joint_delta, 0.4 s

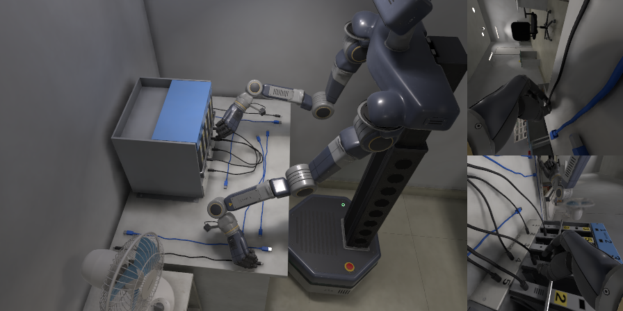R joints -3 19 1 83 46 -62 -114, 586 -64 146, 73 8 -67, -6 100 6, 9, tips 15 30 124, 15 64 125, 7 44 74, -10 40 66, -21 39 60. L joints 8 40 12 28 -58 -100 65, 396 423 13, -73 3 -69, -1 -100 -3, 0, tips 15 -39 124, 15 -60 127, 6 -44 71, -10 -40 63, -21 -39 57. Torso joints 630. Base. Camera 391 948 1234, 8 -63 -77, -99 -11 -2

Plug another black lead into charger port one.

R500500500501500499500499t500500500i500500500m500500500r500500500l500500500 L497488500531504489481500t502489496i503517494m500500495r500499495l500499496 B500500500
